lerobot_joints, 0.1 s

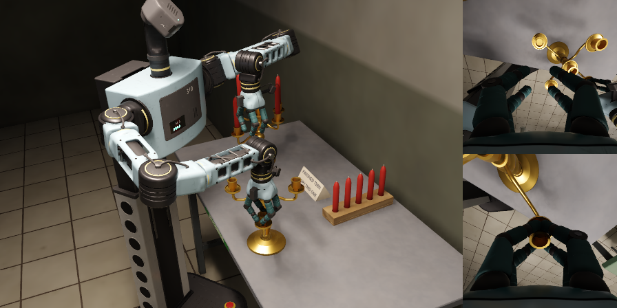R joints 82 33 -91 104 82 -86 75, 440 -86 974, 0 0 -100, 100 -7 0, 0, tips 19 -5 129, 19 7 129, -19 10 129, -19 -11 129. L joints 107 47 -83 135 112 -96 -118, 302 116 1140, 0 1 -100, 89 -46 0, 28, tips 19 22 131, 19 -22 131, -19 -22 131, -19 22 131. Torso joints 770. Base. Camera 993 -1059 1828, -48 72 -50, 85 52 -7
{"right_j1.pos": 81.7, "right_j2.pos": 33.4, "right_j3.pos": -91.5, "right_j4.pos": 103.9, "right_j5.pos": 81.8, "right_j6.pos": -85.8, "right_j7.pos": 75.0, "right_grip.pos": 0, "right_thumb_x.pos": 19.3, "right_thumb_y.pos": -5.2, "right_thumb_z.pos": 128.7, "right_index_x.pos": 18.6, "right_index_y.pos": 7.5, "right_index_z.pos": 129.4, "right_middle_x.pos": -18.6, "right_middle_y.pos": 10.2, "right_middle_z.pos": 129.0, "right_ring_x.pos": -18.6, "right_ring_y.pos": -10.6, "right_ring_z.pos": 128.6, "left_j1.pos": 107.0, "left_j2.pos": 46.9, "left_j3.pos": -83.0, "left_j4.pos": 134.6, "left_j5.pos": 111.7, "left_j6.pos": -95.6, "left_j7.pos": -117.7, "left_grip.pos": 25, "left_thumb_x.pos": 18.6, "left_thumb_y.pos": 22.2, "left_thumb_z.pos": 131.3, "left_index_x.pos": 18.6, "left_index_y.pos": -22.2, "left_index_z.pos": 131.0, "left_middle_x.pos": -18.6, "left_middle_y.pos": -22.3, "left_middle_z.pos": 131.2, "left_ring_x.pos": -18.6, "left_ring_y.pos": 21.8, "left_ring_z.pos": 131.0, "t1.pos": 769.7, "forward.pos": 0.0, "left.pos": 0.0, "turn_left.pos": 0.0}

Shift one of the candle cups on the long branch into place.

{"right_j1.pos": 81.7, "right_j2.pos": 32.7, "right_j3.pos": -91.4, "right_j4.pos": 103.0, "right_j5.pos": 82.0, "right_j6.pos": -85.9, "right_j7.pos": 73.6, "right_grip.pos": 28, "right_thumb_x.pos": 18.3, "right_thumb_y.pos": -25.2, "right_thumb_z.pos": 130.7, "right_index_x.pos": 18.6, "right_index_y.pos": 24.5, "right_index_z.pos": 130.4, "right_middle_x.pos": -18.6, "right_middle_y.pos": 24.2, "right_middle_z.pos": 131.0, "right_ring_x.pos": -18.6, "right_ring_y.pos": -24.6, "right_ring_z.pos": 130.6, "left_j1.pos": 106.9, "left_j2.pos": 46.9, "left_j3.pos": -83.1, "left_j4.pos": 134.5, "left_j5.pos": 111.6, "left_j6.pos": -95.6, "left_j7.pos": -117.8, "left_grip.pos": 25, "left_thumb_x.pos": 18.9, "left_thumb_y.pos": 22.6, "left_thumb_z.pos": 131.1, "left_index_x.pos": 18.6, "left_index_y.pos": -22.3, "left_index_z.pos": 131.2, "left_middle_x.pos": -18.6, "left_middle_y.pos": -22.4, "left_middle_z.pos": 131.0, "left_ring_x.pos": -18.6, "left_ring_y.pos": 21.4, "left_ring_z.pos": 131.0, "t1.pos": 769.8, "forward.pos": -0.1, "left.pos": -0.1, "turn_left.pos": 0.0}
